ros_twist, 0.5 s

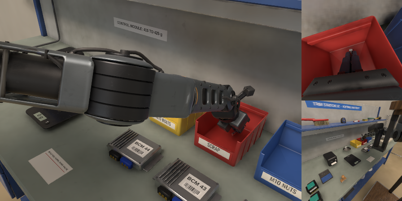R 1036 -339 35, 64 -9 -76, -14 -99 1, 8. Camera 363 -560 542, 62 58 -53, 68 -73 0

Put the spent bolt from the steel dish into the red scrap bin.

twist: {linear: {x: 0.002, y: 0.002, z: -0.016}, angular: {x: 0.00, y: 0.01, z: 0.00}}
gripper: {position: 0.029}
